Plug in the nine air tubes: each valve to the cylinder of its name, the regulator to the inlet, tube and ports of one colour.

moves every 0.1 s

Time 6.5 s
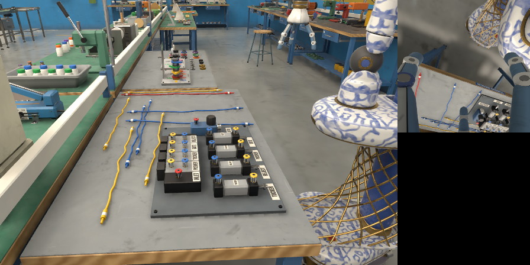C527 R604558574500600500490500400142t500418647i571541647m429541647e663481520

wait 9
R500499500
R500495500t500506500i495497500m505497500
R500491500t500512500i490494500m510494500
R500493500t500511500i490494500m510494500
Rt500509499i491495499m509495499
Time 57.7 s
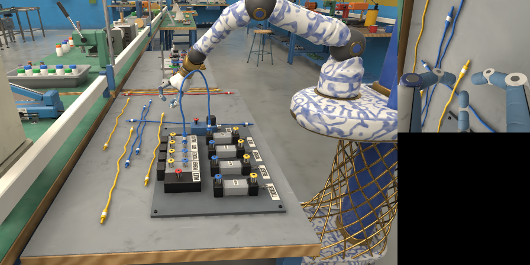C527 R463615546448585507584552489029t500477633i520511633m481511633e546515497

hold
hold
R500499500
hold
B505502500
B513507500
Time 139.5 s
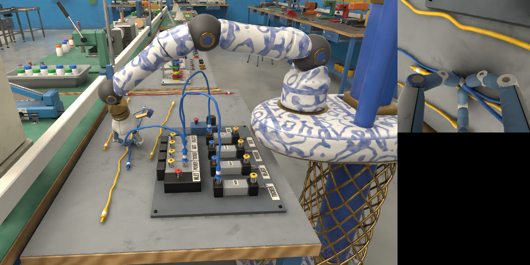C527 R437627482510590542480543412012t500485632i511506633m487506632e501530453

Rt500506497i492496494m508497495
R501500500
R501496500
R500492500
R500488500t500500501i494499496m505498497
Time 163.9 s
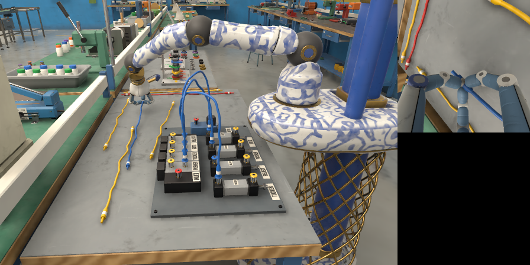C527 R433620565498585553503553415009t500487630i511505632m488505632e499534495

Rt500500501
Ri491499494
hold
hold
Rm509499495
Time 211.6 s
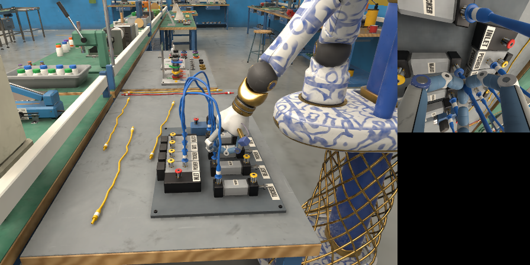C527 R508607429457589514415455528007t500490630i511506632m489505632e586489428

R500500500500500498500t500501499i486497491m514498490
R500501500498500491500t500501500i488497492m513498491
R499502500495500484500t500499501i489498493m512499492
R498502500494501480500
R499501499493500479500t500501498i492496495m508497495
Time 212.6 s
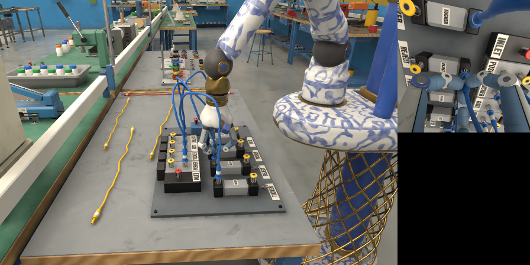C527 R508607429499600500405499532007t500491630i512505631m488505632e561486447

hold
R502502499t500501499i491497494m509496494
R503502499t500504497i488495491m512495491
R504503499i487494491m513494491
R503504500
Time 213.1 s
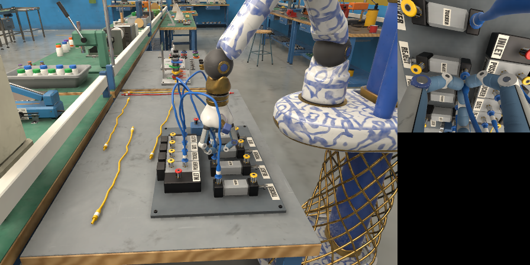C527 R508607428499600500405499532007t500491629i512505631m488505631e561486447

R503506500
R502508499
hold
hold
hold
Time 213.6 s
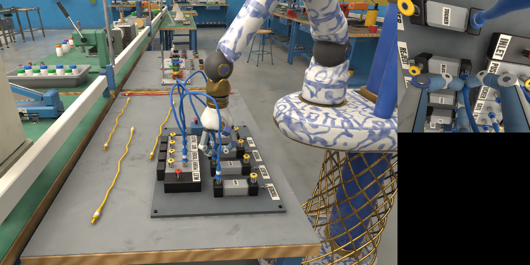C527 R508609428499600500405499532007t500491629i512505632m488505631e561487447

Rt500508495i481491485m519491485
R501503500t500511492i477489479m523489479
R501504500i477489478m524489478
R502505500t500511492
R502507500i476488478
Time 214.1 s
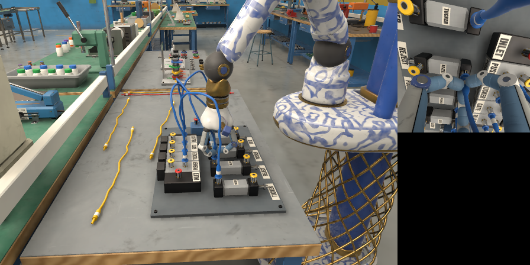C527 R508609429499600500405499532007t500492628i512505631m488505631e560487447

R502508500
R502510499
R502511500
R502513500
R502512500
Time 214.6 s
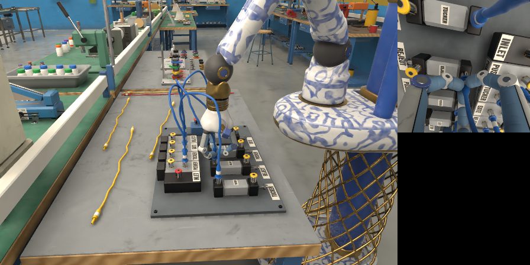C527 R508611429499600500405499532007t500492628i512505631m488505631e560488447

hold
Rt500511492i477488479m523488480
R502508499
R502506499t500509494i481490485m518491486
Rt500503498i493496496m507496496
Rt500499500i500500501m501500500
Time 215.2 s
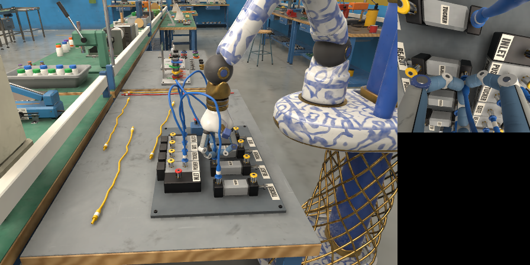C527 R508611429499600500405499532007t500491628i512505631m488505631e560488447

Rt500498500i501501500m499500500
Rt500497501i502501500m499501500
Rt500497500i502502499m498501499
Rt500497500i502502500m498502500
hold
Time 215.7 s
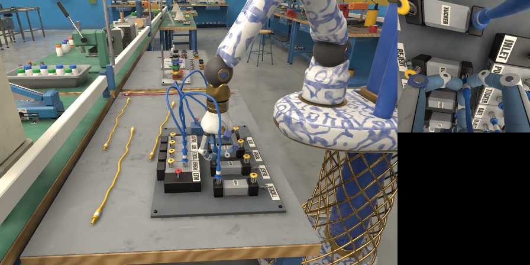C527 R508612428500600500405500532014t500488628i514507631m485507631e559488446

R500500500t500497501i502501501m498502501
R500496500t500492503i505503501m496503501
R500493500t500492503i505503501m496503501
R501494501i504503500m497503501
Rt500497502i502502500m498502501
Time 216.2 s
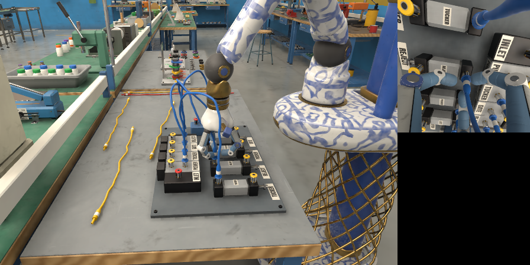C527 R509610428500600500405500532027t500479631i519510632m481510632e560487447

R500500500t500498501
hold
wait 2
R509496498
R518491495
R526482492
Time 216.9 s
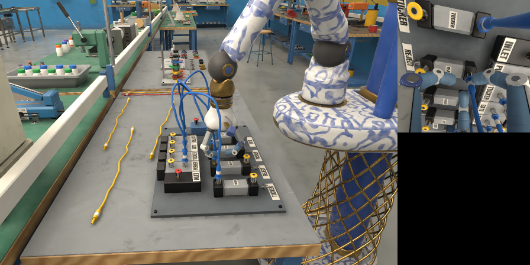C527 R512608427500600500405500532029t500478632i520511632m480511632e563485447

R528475491
R523461492
R517448494
R509438497
R503435499501500498500
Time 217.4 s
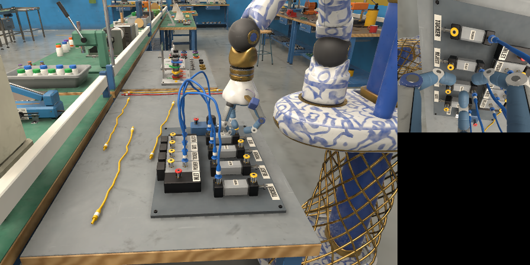C527 R523586424499600500405499532029t500478632i520511632m480511632e579473455

R499433499504500494500
R495433499507501491500
R486435501505506493500
R474442505500511497500
R458456510494516502500
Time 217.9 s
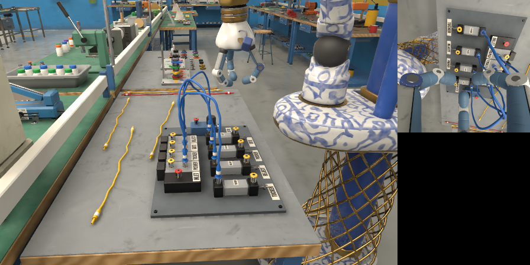C527 R518552425508600504408506539029t500477632i520511632m480511632e581470461

R444474513491519505500
R435488515491522503500e468515491
R432497515492523499500
R432505515493524497500
R434512516492525496500
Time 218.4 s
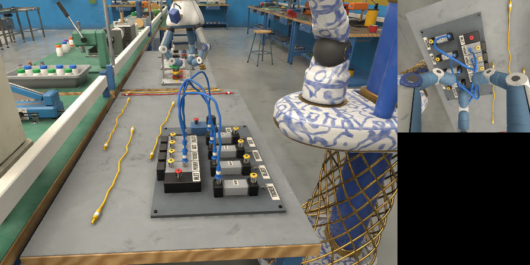C527 R487546432505599488429513570029t500477632i520511632m480511632e562480458

R440525515491525496500
R447538513490525496500
R458551511490525496500
R468559509489524496500
R475564507489523496500
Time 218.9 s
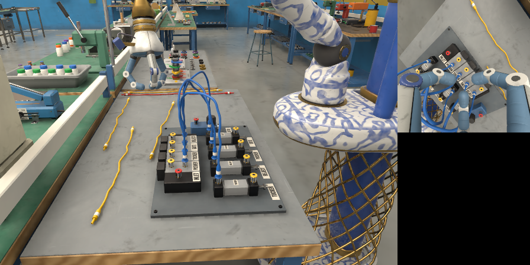C527 R462566437505595469467531589029t500477632i520511632m480511632e540498462

R477566507489521496500
R479564506490519496500
R480562507490517497500
R481557506492514498500e480536509
R484550505493511498500e483536508
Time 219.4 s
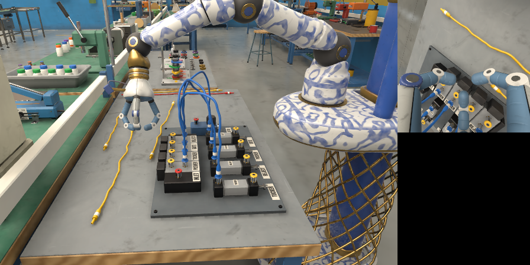C527 R451597440499588452498548588029t500477632i520511632m480511632e529515467

R487542504495508499500
R489536504496506500500
R491528503
R493521502499502500500
R496511500
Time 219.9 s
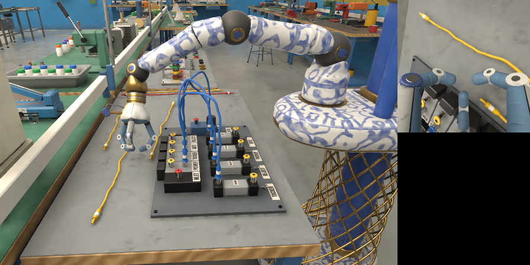C527 R446614441496585448506553585029t500477632i520511632m480511632e523530471

R499504500
hold
hold
B500501500
B503507500
